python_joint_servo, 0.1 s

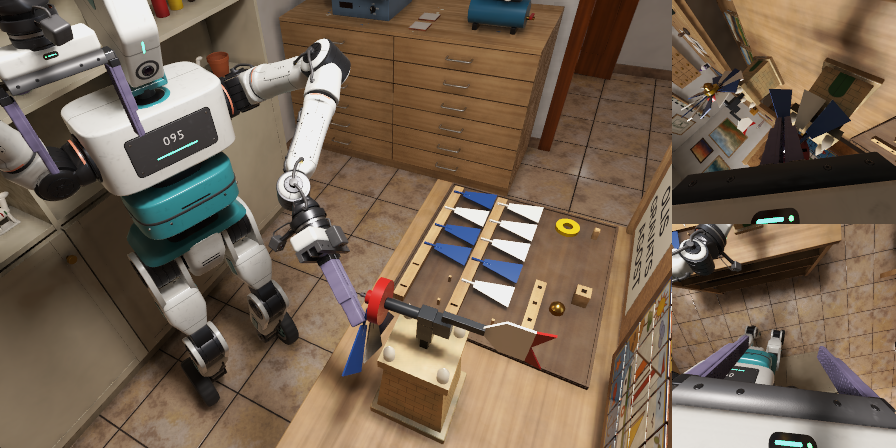R joints 166 23 -124 73 -27 115 -136, 330 -172 517, 0 0 -100, 0 -100 0, 128. L joints 116 15 -126 88 45 -40 -30, 708 24 239, 86 -20 -47, -24 66 -72, 4. Torso joints 377. Base. Camera 1049 -259 888, -58 44 -69, 66 75 -8
right.servo_j([2.892, 0.401, -2.158, 1.281, -0.477, 2.009, -2.382])
right.gripper.move(0.128)
left.servo_j([2.032, 0.259, -2.191, 1.536, 0.781, -0.706, -0.530])
left.gripper.move(0.004)
torso.move(0.377)
base.move(0.000, 0.000, 0.000)

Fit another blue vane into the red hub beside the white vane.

right.servo_j([2.891, 0.400, -2.158, 1.279, -0.477, 2.011, -2.382])
left.servo_j([2.038, 0.242, -2.196, 1.500, 0.859, -0.703, -0.625])
left.gripper.move(0.000)
